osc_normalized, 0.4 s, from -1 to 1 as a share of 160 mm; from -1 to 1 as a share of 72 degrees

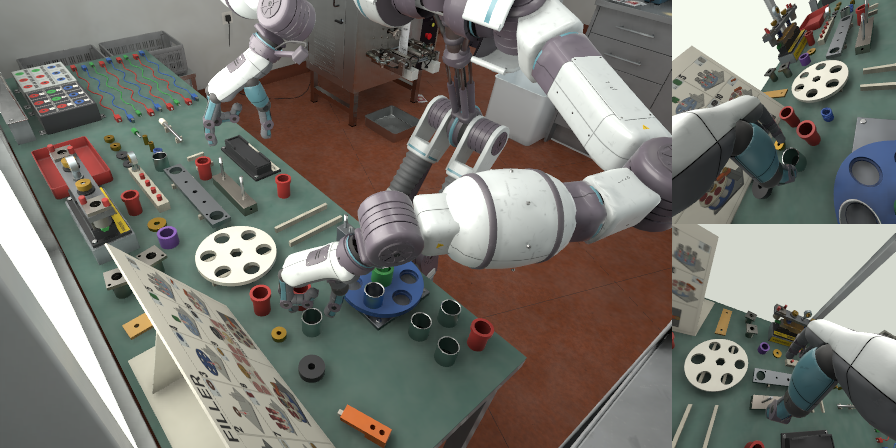R 659 -1 226, 0 -1 -100, 94 -34 0, 61, tips 21 3 153, 21 113 154, 9 55 92. L 730 350 69, 0 0 -100, -71 70 0, 28, tips 21 -25 153, 22 -91 155, 9 -54 92. Base. Camera 1019 753 710, -48 -57 -67, -78 62 3

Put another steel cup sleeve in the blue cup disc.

[0.000, 0.000, 0.000, 0.000, 0.000, 0.000, -0.01, 0.000, 0.000, 0.000, 0.000, 0.000, 0.000, 0.000, 0.000, 0.000, 0.000, -0.005, -0.137, 0.000, 0.000, 0.000, 0.50, 0.001, 0.007, 0.000, 0.000, 0.000, 0.000, 0.000, 0.000, 0.000, 0.000, 0.000, 0.000]
